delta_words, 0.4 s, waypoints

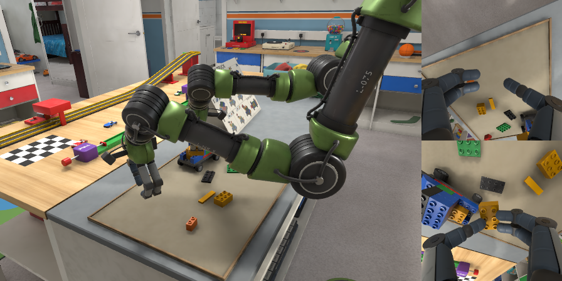R -57 419 869, -9 100 -1, 9 0 -100, 15, tips 0 -18 129, 12 15 130, -12 15 131. L -171 413 628, 0 100 0, -57 0 82, 36, tips 0 27 130, 12 -26 130, -12 -27 131. Base. Camera 533, -1 41 91, 100 3 0

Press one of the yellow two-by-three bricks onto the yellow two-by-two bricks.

R left 21 up 7 away 56 tipaway 3 ccw 44 tipright 4 close 15t500503499i500498499m500498498 L right 0 open 1t500500499i500500500m500500500 B500500500
